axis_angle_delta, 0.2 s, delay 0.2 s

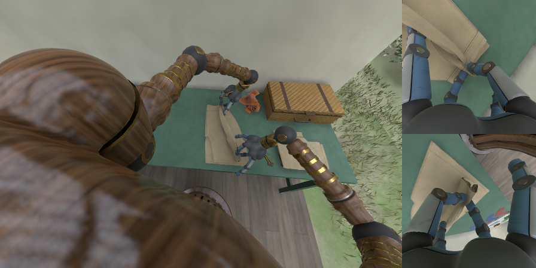R 449 43 902, -28 42 -86, -45 74 50, 1, tips 0 -22 176, 116 0 177, 0 -1 176, -116 0 177. L 749 338 868, -27 42 -87, -46 73 50, 3, tips 0 7 178, 126 -1 173, 0 -15 178, -127 0 172. Base. Head 37 60. Camera 92 39 1643, 39 30 -87, 60 -80 0

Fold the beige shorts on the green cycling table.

right position: -2.6 4.1 4.3; rotation: 0.36 0.46 0.81 0.6; gripper: 0.0; thumb: 0.0 1.7 -1.1; index: 0.0 0.0 0.0; middle: 0.1 -2.8 -2.3; ring: 0.0 0.0 0.0
left position: -1.3 2.3 2.0; rotation: 0.47 0.84 -0.27 1.1; gripper: 0.0; thumb: 0.0 -2.2 -1.5; index: 0.3 0.1 -0.2; middle: 0.1 3.2 -2.2; ring: -0.2 0.0 -0.1
base: 0.0 0.0 0.0
